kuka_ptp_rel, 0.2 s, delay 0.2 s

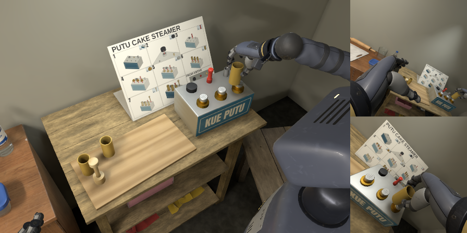R joints 97 105 -77 134 66 -71 42, 411 -444 239, 20 -12 -97, 96 -19 22, 36, tips 15 22 124, 24 72 125, 6 73 125, -10 43 56, -22 42 51. L joints 28 42 49 133 100 -97 73, 349 292 401, 22 -92 -32, -97 -18 -16, 96, tips 15 12 123, 21 -106 124, 4 -106 125, -13 -107 122, -28 -104 102. Torso joints 624. Camera 133 315 859, 38 -54 -75, -80 -59 2

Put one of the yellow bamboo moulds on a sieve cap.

R: PTP_REL {A1 -0.46, A2 0.36, A3 -0.25, A4 -0.74, A5 0.20, A6 0.00, A7 -0.40}
R: GRIP(20.9)
L: PTP_REL {A1 0.01, A2 0.02, A3 0.03, A4 0.04, A5 0.04, A6 -0.01, A7 0.05}
